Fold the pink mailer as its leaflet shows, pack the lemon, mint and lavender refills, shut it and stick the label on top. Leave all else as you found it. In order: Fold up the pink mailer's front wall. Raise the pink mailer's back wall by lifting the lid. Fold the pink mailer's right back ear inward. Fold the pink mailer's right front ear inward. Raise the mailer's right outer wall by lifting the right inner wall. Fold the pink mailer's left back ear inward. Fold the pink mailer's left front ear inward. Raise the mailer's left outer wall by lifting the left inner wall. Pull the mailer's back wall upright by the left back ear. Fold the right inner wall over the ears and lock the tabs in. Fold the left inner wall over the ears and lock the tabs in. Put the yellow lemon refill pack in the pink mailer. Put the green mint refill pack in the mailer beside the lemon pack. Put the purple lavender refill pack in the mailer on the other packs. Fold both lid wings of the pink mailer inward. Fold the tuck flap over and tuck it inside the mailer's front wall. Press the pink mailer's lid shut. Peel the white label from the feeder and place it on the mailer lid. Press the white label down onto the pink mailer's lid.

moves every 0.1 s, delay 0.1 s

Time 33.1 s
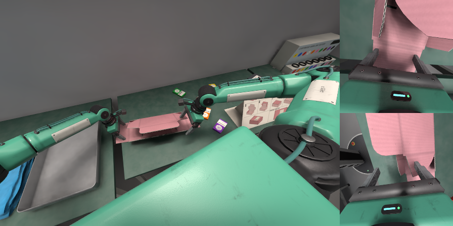C552 R519641335464593491477500597100e628564329 L427669346524597506522501403100e369587265 E471552

R495484517e497494505
R490466539e492491510
R486461558e485492517
R483467568e478497523
R481479577e469500529
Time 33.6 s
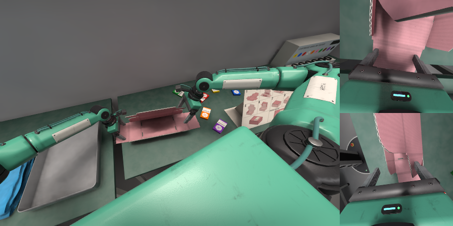C552 R516629353465593491477501597100e625562333 L427669346524597506522501403100e369588266 E471552

R484492579499503500500e467500529
R502504570493514504500
R522513555486525508460 L501507499
R534524541481531508460 L502495497
R532533531478532506460 L510481497501499499476
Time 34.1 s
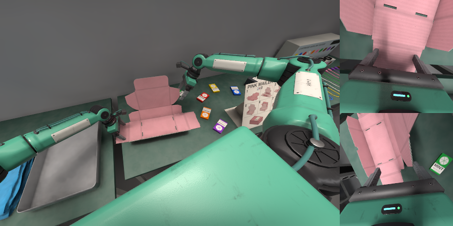C552 R517629387456589487500515599084e616563341 L428669345524597506522501403100e369587265 E471552

R522541523476531504460 L544475508502500495500e512495516
R511546518476531504460 L580481518502500492500e534503535
R500552514476531504466 L600499522501500494500e554514545
R490553509476530504500 L593513520e561519542
R477548500475530505500 L560523511e547519527
